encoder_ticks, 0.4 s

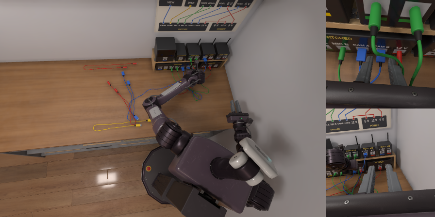R joints 2 30 -34 135 1 -35 25, 489 0 260, 83 56 -9, 56 -83 0, 20. L joints 30 37 -31 88 -19 -76 83, 655 344 69, 56 44 -70, 62 -78 1, 29. Torso joints 641. Base. Camera -105 256 1149, 34 8 -94, 54 -83 12
2068,2386,1663,3587,2059,1653,2328,20,2389,2464,1699,3054,1837,1187,2995,29,641,0,0,2048

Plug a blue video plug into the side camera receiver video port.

2068,2386,1663,3587,2059,1653,2328,20,2254,2466,1854,3218,1702,1228,2936,29,641,0,0,2048
